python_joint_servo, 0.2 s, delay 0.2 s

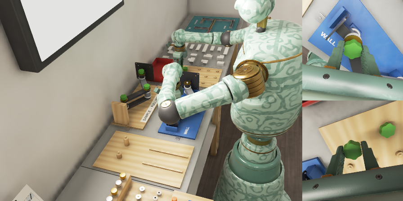R joints 57 39 -44 79 99 -124 -110, 543 -324 77, 0 -1 -100, -2 -100 1, 33. L joints 77 35 -82 113 111 -114 -30, 414 125 112, -1 0 -100, 59 -81 -1, 33. Torso joints 333. Base. Camera -27 1202 1018, 38 -71 -59, -91 -41 -8
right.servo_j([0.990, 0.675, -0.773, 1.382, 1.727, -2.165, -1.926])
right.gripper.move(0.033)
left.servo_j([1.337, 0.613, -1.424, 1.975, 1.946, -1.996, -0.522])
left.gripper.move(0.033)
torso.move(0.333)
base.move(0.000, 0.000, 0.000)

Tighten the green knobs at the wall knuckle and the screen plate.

right.servo_j([1.069, 0.716, -0.843, 1.594, 1.961, -2.340, -1.919])
right.gripper.move(0.023)
left.servo_j([1.249, 0.594, -1.322, 1.978, 1.954, -2.113, -1.325])
left.gripper.move(0.001)
